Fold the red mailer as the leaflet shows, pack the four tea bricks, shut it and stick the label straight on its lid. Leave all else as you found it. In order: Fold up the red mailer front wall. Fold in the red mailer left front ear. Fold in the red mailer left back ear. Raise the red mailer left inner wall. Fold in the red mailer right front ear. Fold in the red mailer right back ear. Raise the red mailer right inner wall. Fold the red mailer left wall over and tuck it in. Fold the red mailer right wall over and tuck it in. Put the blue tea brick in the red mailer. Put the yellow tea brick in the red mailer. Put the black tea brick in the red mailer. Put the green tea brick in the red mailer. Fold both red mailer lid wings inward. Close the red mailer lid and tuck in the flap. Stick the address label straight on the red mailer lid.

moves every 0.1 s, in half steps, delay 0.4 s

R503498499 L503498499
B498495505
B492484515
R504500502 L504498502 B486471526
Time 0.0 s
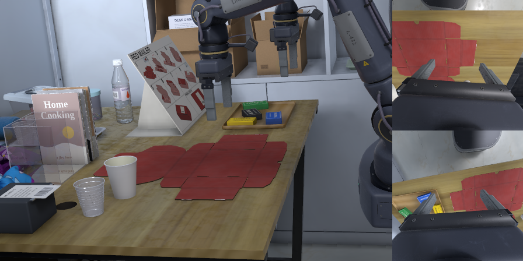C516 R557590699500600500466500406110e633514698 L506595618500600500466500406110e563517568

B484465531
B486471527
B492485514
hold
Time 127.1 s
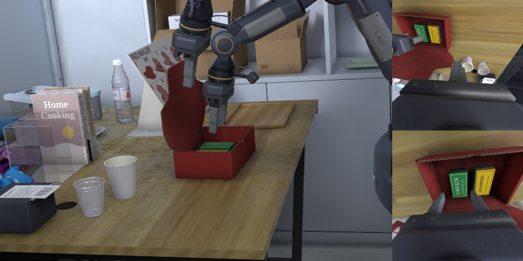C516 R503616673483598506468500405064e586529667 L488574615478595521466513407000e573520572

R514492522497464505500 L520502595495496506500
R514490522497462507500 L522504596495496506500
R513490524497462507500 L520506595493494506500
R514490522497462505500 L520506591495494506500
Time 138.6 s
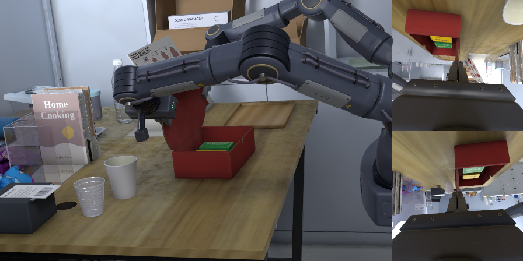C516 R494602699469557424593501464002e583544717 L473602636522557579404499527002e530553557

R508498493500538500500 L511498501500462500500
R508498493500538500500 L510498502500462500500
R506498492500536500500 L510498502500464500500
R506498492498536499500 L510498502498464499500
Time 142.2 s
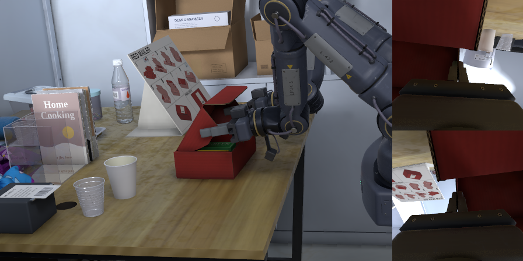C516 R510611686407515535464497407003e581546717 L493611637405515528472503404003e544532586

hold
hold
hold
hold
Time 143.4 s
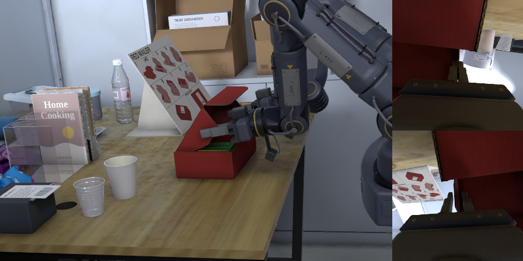C516 R513612685408518534465496407022e582546718 L493611637405516528472503404002e545532586

R508474526480478476500
R509474524480476476500
R507474523480476476500
R503472521479478475500
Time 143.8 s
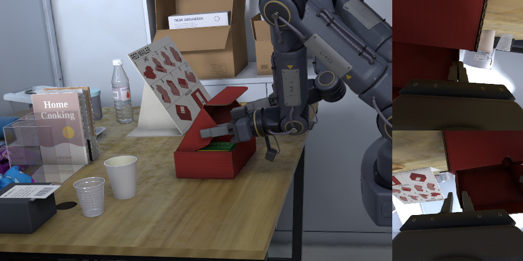C516 R524608683407525528469494405017e589540718 L493611637405516528472503404002e545532586

R496472518479478475500
R490472513480480476500
R488478508482484481500
R488484497486488487500
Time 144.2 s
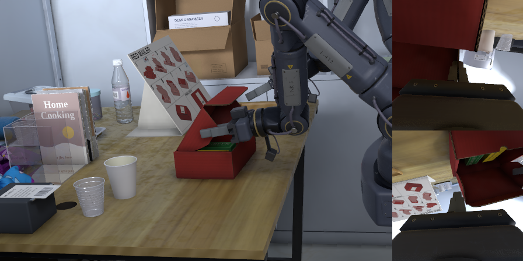C516 R525602689411544508483484403000e622524717 L493611637405516528472503404002e545532586

R488486497489492490500
R486482496491492491500
R482480501487490485500
R473474501481486478500
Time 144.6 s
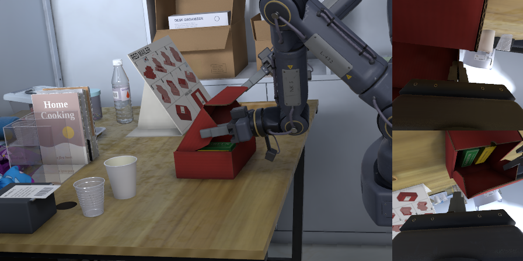C516 R523597691419558490492472404000e633518709 L493611637405516528472503404002e545532586

R466470497479484475500
R463468494478486472500
R461474480479488470500
R457484460479490468500
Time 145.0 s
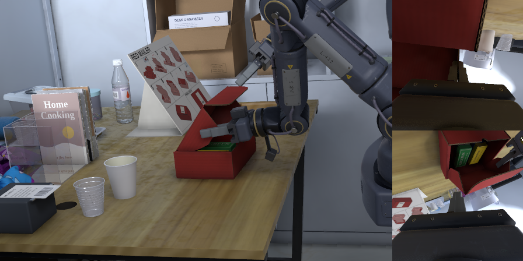C516 R519593691426564478496464407000e630516704 L493611637405516528472503404002e545532586

R454494441482492467500
R455502431487494467500
R453506421490498464500
R453508416495500463500
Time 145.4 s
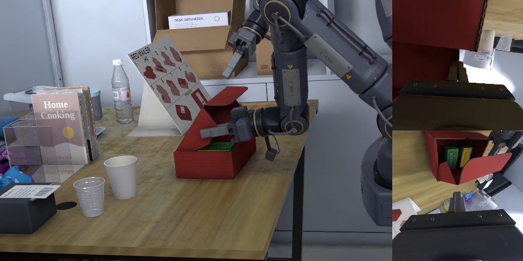C516 R512588689441572462497451413000e619518704 L493611637405516528472503404002e545532586

R470528422502500463500
R495556434508500464500 L498506499499502497520
R509552458507500475500
R507526479503500488500
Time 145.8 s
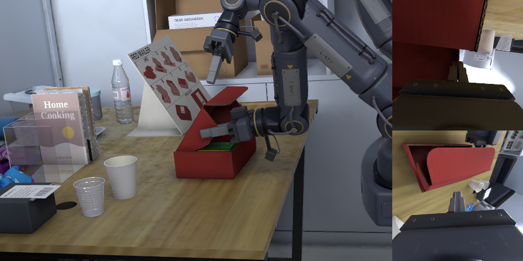C516 R500588673466581452484444418000e599523701 L493611637405516528472503404002e545532586

R503504499501500498500 L500506500
hold
hold
hold
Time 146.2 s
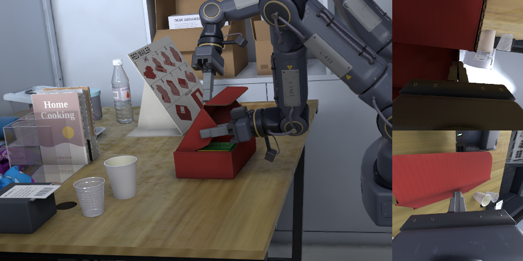C516 R498597661485588455472453416000e584529692 L493612637406516529471503404010e545532585

L528494491
L572486478
R507504499 L587480474496500489500
R511514496 L574478477489500475494
R511524496 L560480479486502469500
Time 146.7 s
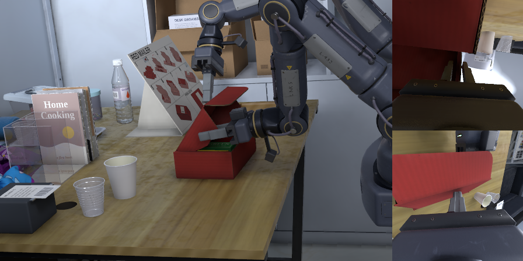C516 R498598661486588455472453416000e583529692 L493612637406517529471503404022e545532585

R510530498 L560482479485504466500
R505534498 L563478492487504470494
R500534500 L566470515491502476500
R492536503 L561468550495502487497
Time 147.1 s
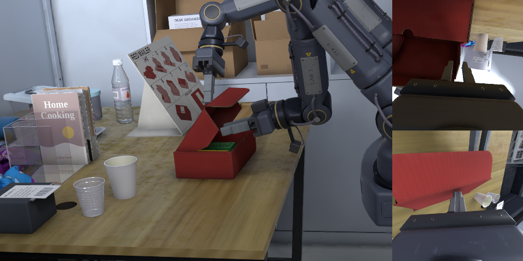C516 R499599661485588455472453416000e584529692 L508609633408526528471502404022e554524580

R487538505 L545474583498502495500
R477538507 L521496598499500497497
R472532509 L496524595
R480522506 L488530565
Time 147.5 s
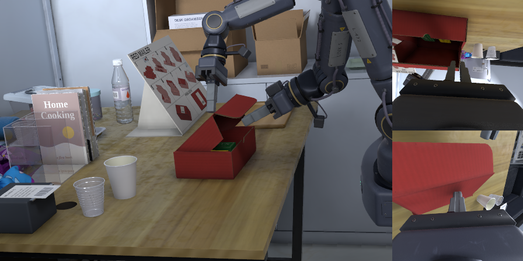C516 R500605661486588455472453416000e583530693 L522604632416548527469500405011e573515567

L494516528
hold
R501502498
hold
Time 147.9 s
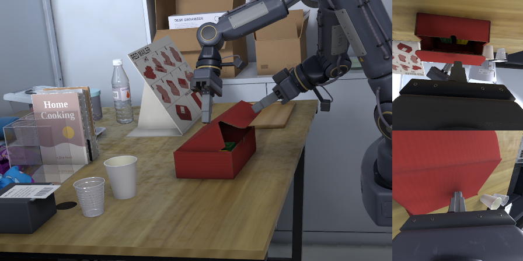C516 R495612662486588455472453416000e577535693 L526603651418551527469500405000e568517582

L496508498e485506504
R499502497502502501500 L489522499500502500500
R499504497 L484528501
R501504498500502500500 L484526501499502497500
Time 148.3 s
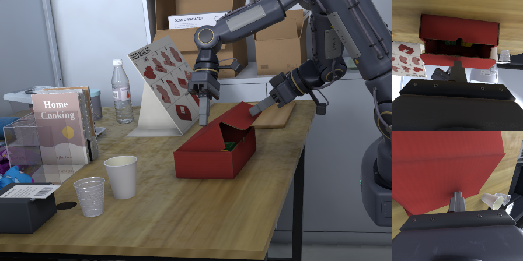C516 R494613663486588455472453416000e576536693 L526605654418550527469500405000e566518587

L485520504
L482518505497500497500
L482514505498500495500
L484512506498500495500
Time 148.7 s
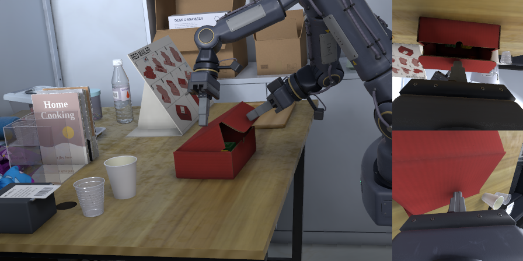C516 R494614663485588456472453416000e576536693 L523609655418550528468500405000e562520589

L485508504498500495500
L485508504500500496500
R503502497 L485508504500500496500
R504504495 L489510504
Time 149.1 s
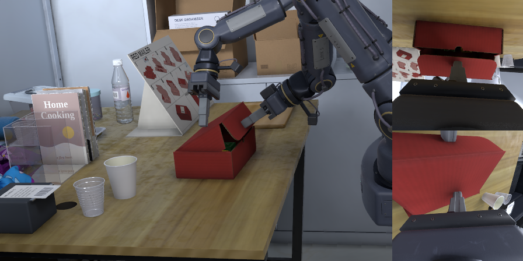C516 R494614663485588455471453417000e576536693 L520614656420553527467500405000e559522590

R504506495 L492510503
R506508496 L499512502500500500500
R507512494 L503512499
R507512494 L503514497
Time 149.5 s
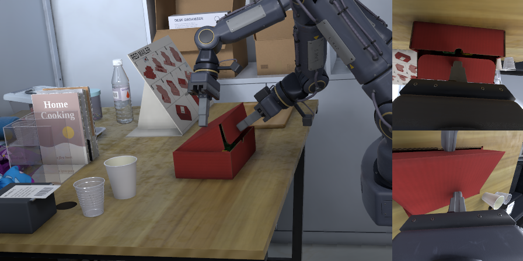C516 R494614663485588456471453417000e576536693 L517615656422556527467500405000e557523590

R506510496 L503510497
R504510495
R504510495 L512488492
R504510495 L533472482
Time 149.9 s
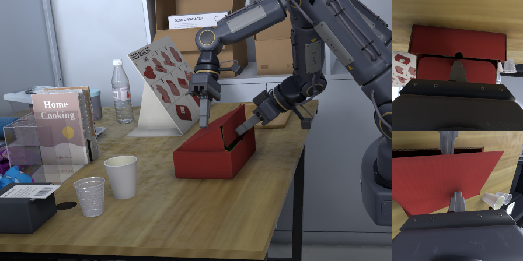C516 R494615663485588456471453417000e577535693 L516619657423557527467500406000e556524592

R504514495 L529462465
R506518496 L507460446
R504520495 L488460435
R503518497 L485458433
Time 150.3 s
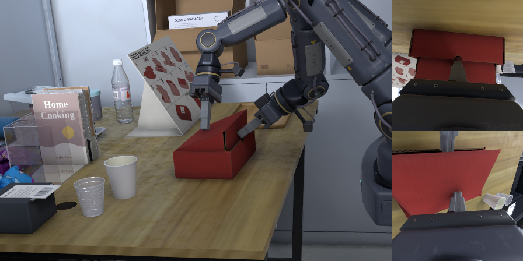C516 R495616662485588456471453417000e576536693 L518619656423557527467500405000e556524592

R502518496 L490470451
R502520496 L496486476
R501516498
R501508498
